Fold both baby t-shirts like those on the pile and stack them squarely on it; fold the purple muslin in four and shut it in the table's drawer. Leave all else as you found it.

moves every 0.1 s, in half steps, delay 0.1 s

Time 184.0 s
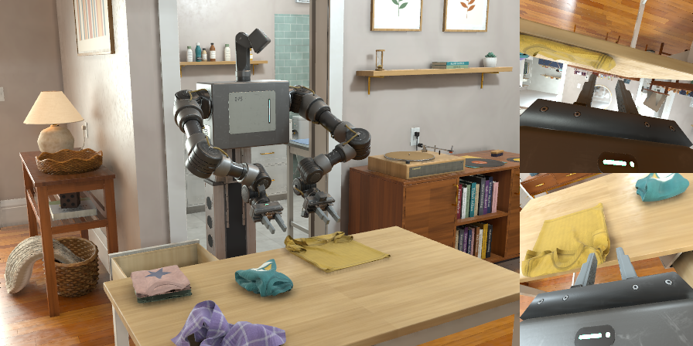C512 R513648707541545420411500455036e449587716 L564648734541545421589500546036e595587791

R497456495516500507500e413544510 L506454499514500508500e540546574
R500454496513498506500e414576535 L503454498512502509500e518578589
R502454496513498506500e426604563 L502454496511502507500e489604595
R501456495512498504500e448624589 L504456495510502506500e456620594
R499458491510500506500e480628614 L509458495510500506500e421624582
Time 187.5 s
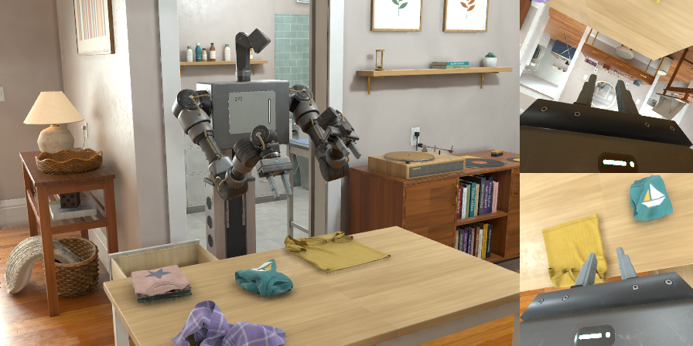C512 R516613684526582449411500454036e470619755 L573581699524542413589526537036e573612796

L405454489469538523500e587454513
L396478506480544528500e587448518
L391508523496548533500e591440520
L389538540512552535500e591430520
L393564559528552532500e587418518
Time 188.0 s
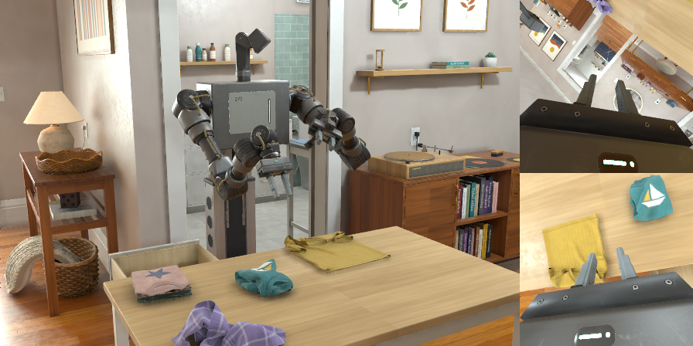C512 R516613684526582449411500454036e470619755 L549574699486527405587550501036e594600799

L403584576542548528500e577408512
L419592583553542519500e564398502
L440592582556536508500e545392490
L461586579556528497500e530388480
L482582576556522488500e517384474
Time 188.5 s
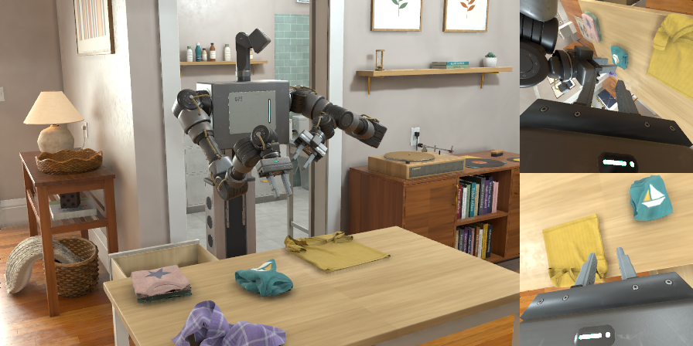C512 R516613684526582449411500454036e470619755 L529595716450552431575566496036e610578801

L509576569554514482500e507384473
L533570567551508476500e503380477
L556560562549500473500e497382479
L573548556546494472500e489386486
L586536551543488470500e488390491
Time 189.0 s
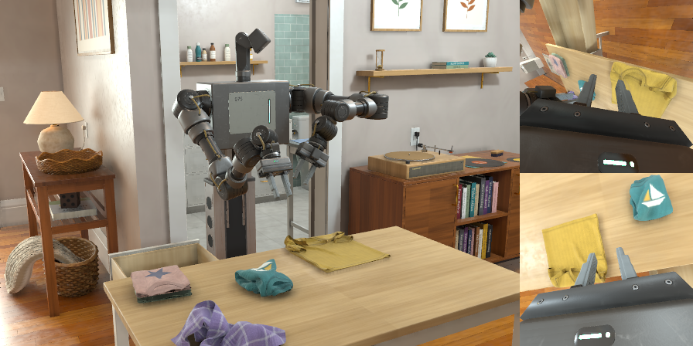C512 R516613684526582449411500454036e470619755 L535612733458583464585550516036e613551795

L596522548538484470500e484398496
L601510545534480471500e485406502
L602502542530478473500e481414504
L595494539527478475500e484422507
L589486533522478478500e482430509
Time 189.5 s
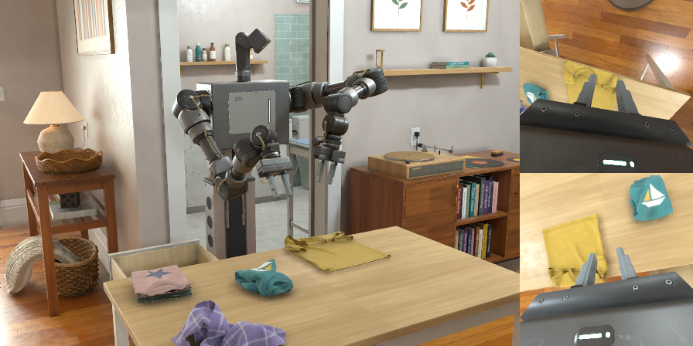C512 R516613684526582449411500454036e470619755 L558616744482597486588522541036e610527795

L579482532518478480500e482440509
L567482527516480484500e488450512
L555482523512482486500e489460509
L542486517508486490500e491470508
L529490510505490492500e491476505
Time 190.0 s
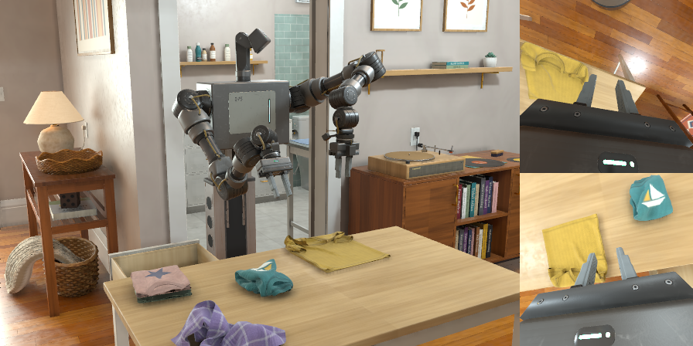C512 R516613684526582449411500454036e470619755 L576612751498600498581503558036e607513798

L516494507e497490502
hold
hold
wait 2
R502498499
R504496500497500502500
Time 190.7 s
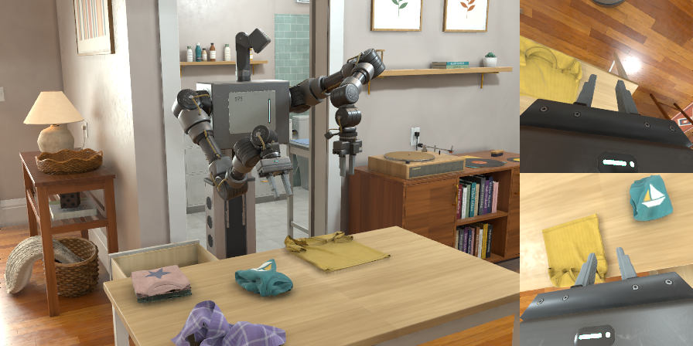C512 R516613684526582449411500454036e470619755 L579611752500600500580500560036e606510799

R510492501495498503500
R517488501490498503500
R524486505489498504500
R527486507487496505500
R530486508485494506500
